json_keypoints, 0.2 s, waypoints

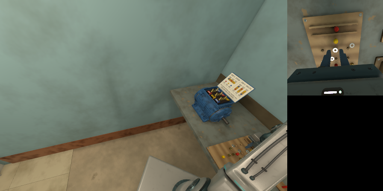R 450 -327 36, 0 1 -100, -80 -60 0, 25. Base. Camera -3 181 749, 64 26 -73, 38 -92 0
{"arm": {"points": [450.5, -327.2, 156.0, 468.4, -313.2, 36.0, 432.4, -340.0, 35.9]}, "base": [0.0, 0.0, 0.000]}

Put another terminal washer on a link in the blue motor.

{"arm": {"points": [450.6, -327.2, 143.8, 468.4, -313.2, 23.9, 432.5, -340.0, 23.8]}}
